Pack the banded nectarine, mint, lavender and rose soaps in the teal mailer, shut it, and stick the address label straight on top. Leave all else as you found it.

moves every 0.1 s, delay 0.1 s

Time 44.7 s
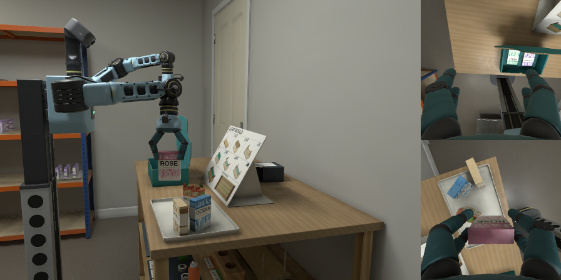C509 R468551504500598479400501503056t519464631i519536631m481541631r481459631e404503474 L443508678500600500532500405112t519566631i519434631m481434631r481566631e370466699

R485506581509527499500m500470495r500530495e534489519 Le501501500
R484507581509527498500m500469494r500531494
R484506581508527497500
R484507581508527497500m500468494r500532494
R484507581508527496500m500467493r500533493
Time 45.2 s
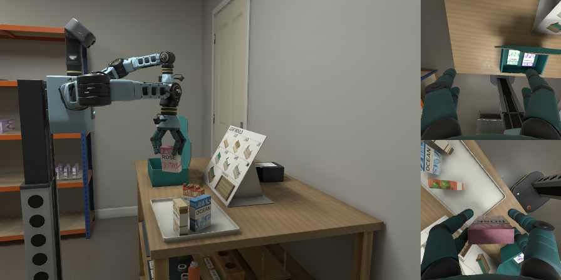C509 R462554539497600491409501542056t519464631i519536631m481541631r481459631e419499482 L443508678500600500532500405112t519566631i519434631m481434631r481566631e370466699

R484507581508527495500r500534493e538492539
R484507581508527495500m500466493e537491544
R483507581508527494500m500465492r500535492e536492550
R484507581507527494500m500464492r500536492e535495559
R484507580506526493500m500464491r500537492e531494564
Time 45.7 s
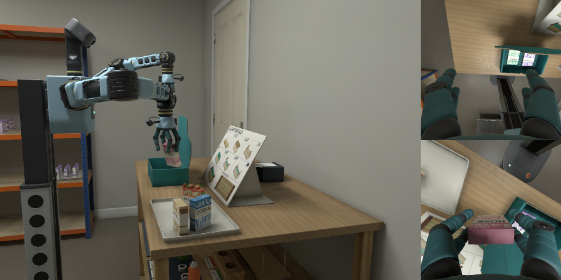C509 R456557574503600501434501575056t519464631i519536631m481541631r481459631e435495500 L443508678500600500532500405112t519566631i519434631m481434631r481566631e370466699

R484507578506526493500m500463491r500537491
R485506570505523493500m500462491r500538491
R487505558504519494500m500461490
R490504542503514496500r500539490
R493502527503509497500m500460489r500540490
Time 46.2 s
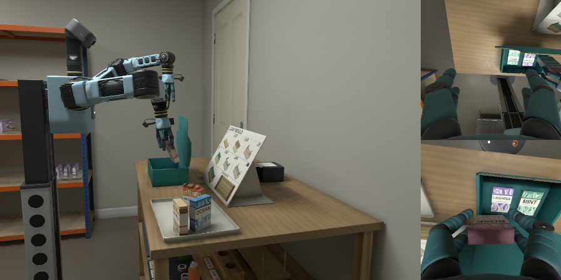C509 R451560606514599504465502594056t519464631i519536631m481541631r481459631e445493528 L443508679500600500532500405112t519566631i519434631m481434631r481566631e370466699

R496501514m500459489r500540489
Rm500459488r500541489
Rm500458488r500542488
hold
Rm500457488r500543488
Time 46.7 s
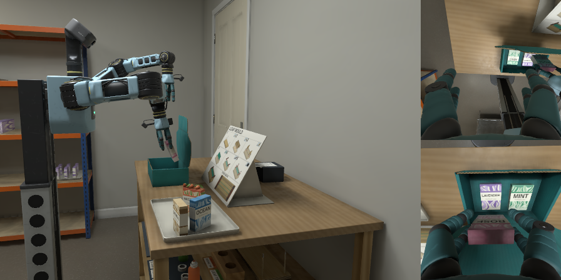C509 R449561613517598505473500596056t519464631i519536631m481541631r481459631e446494535 L443508678500600500532500405112t519566631i519434631m481434631r481566631e370466699

hold
R503506501r500544487
R510518502m500456487
R517530504e502514507
R521537504e501517510
R514537503500500501500e501517509 Le502500499
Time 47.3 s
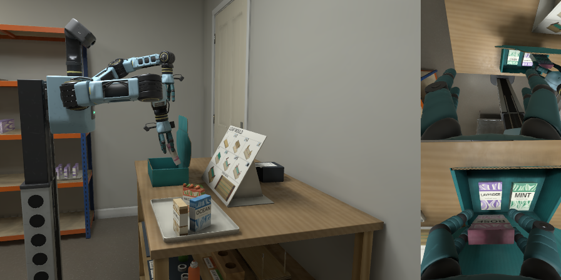C509 R452566614517598505473500596056t519464631i519536631m481541631r481460631e446497537 L443508678500600500532500405112t519566631i519434631m481434631r481566631e370466699

R502534499500500501500e501518506
R489525496499500504500e501511503
R478520493498500506500e500511501
R474517492498500509500e500510500
R475522492497500512500e500514501
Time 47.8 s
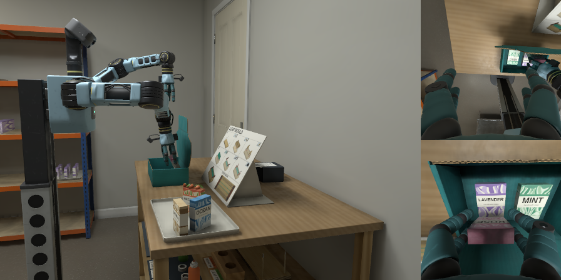C509 R453580614512599504473500596056t519464631i519536631m481541631r481459631e447502539 L443508678500600500532500405112t519566631i519434631m481434631r481566631e370466699

R480525494496500512500e499517504 Le502500499
R485527495496500512500e499518505
R489523496497500509500
R492519497499500506500
R495511498499500503500t500487500i500514500m500467494r500533494
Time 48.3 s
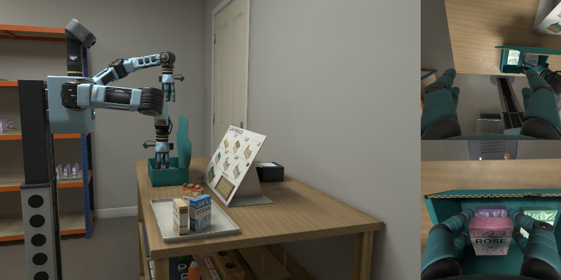C509 R444590612496600499472500596056t519464631i519536631m481541631r481459631e446509540 L443508679500600500532500405112t519566631i519434631m481434631r481566631e370466698

R497506498t500481500i500519500m500474499r500526499
R499502499500500501500m500476500r500524500
Rm500478500r500521500
Rm500481500r500519500
Rm500484500r500516500
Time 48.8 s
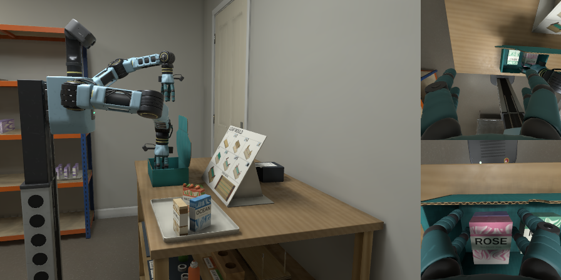C509 R443593611494600498472500596091t519446631i519553631m481541633r481459633e446511541 L443508678500600500532500405112t519566631i519434631m481434631r481566631e370466698

Rm500486500r500514500
Rm500489500r500511500
Rm500491500r500509500
Rm500494500r500506500
Rm500497500r500503500
Rm500499500r500501500
Rm500501500r500499500
Rm500504500r500496500
Rm500506499r500494499
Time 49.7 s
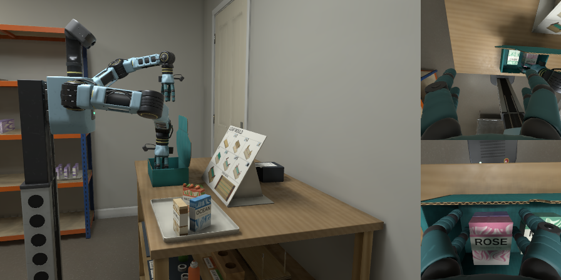C509 R443593611493600498472500596093t519445631i519555631m481543633r481457633e446511541 L443508678500600500532500405112t519566631i519434631m481434631r481566631e370466698

Rm500508499r500492499
Rm500509498r500491498
hold
R499490499m500505499r500495499
R499472499500500498500
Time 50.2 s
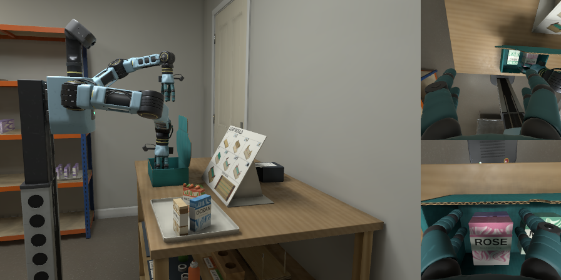C509 R443593611493600498472500596093t519445631i519555631m481553632r481447632e446511541 L443508678500600500532500405112t519566631i519434631m481434631r481566631e370466698

R500453497501501497500
R501441494501503496500
R507444481501511497500e499470474
R516459462500523499500
R524477445499533502500t500502500i500496500m500497500r500503500
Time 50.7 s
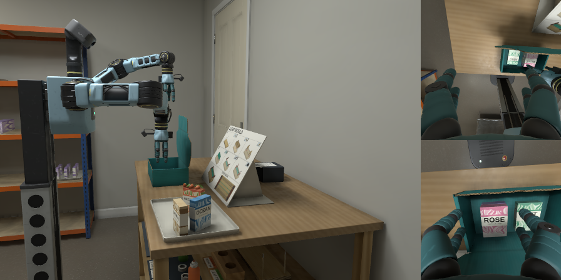C509 R445573608498600500480499598093t519445631i519555631m481555631r481445631e447502535 L443508679500600500532500405112t519566631i519434631m481434631r481566631e370466698

R529490436499539505500t500506501i500490501m500491501r500509501
R531496433500541505500t500502500i500496500m500498500r500502500
R530499433501542505500t500499500i500502500m500501500r500499500e478501443
R530499433501542504500t500498499e474500446
R529499434501542504500
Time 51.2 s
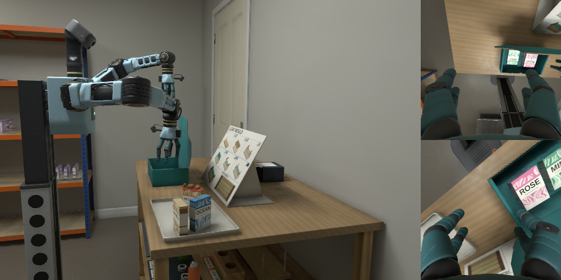C509 R458569581493600504538499593087t519447631i519551631m481552632r481448632e441500509 L443508678500600500532500405112t519566631i519434631m481434631r481566631e370467698

R529500434502542504500
R529499434503542504500r500500499
R529499433503541503500t500501500i500500499m500500499
R529499433503541502500i500499500
R529499434503541502500
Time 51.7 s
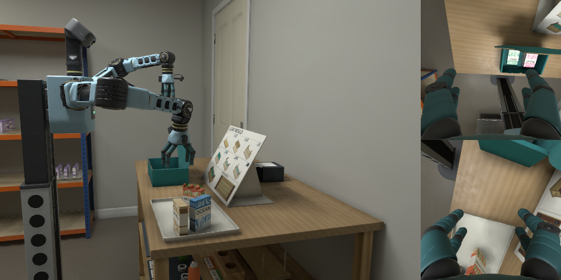C509 R471568552492599514586500552090t519447631i519553631m481553631r481447631e427501489 L443508678500600500532500405112t519566631i519434631m481434631r481566631e370466699

R529499435504541501500m500499500
R528499435504541501500r500501500
R528499435504541500500
R527499439503539499500t500501500
R524499445503535499500
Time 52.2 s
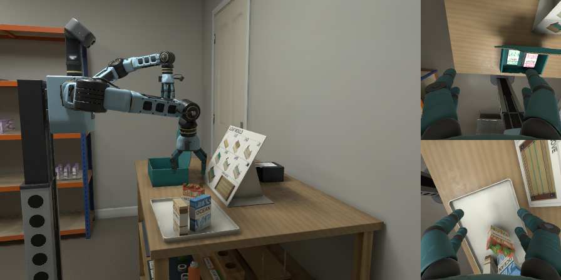C509 R485568523501597523600501491088t519448631i519552631m481552631r481448631e416503480 L443508678500600500532500405112t519566631i519434631m481434631r481566631e370466699

R518499457502528498500
R511499472501518499500
R506499487500510499500
R502499496
hold
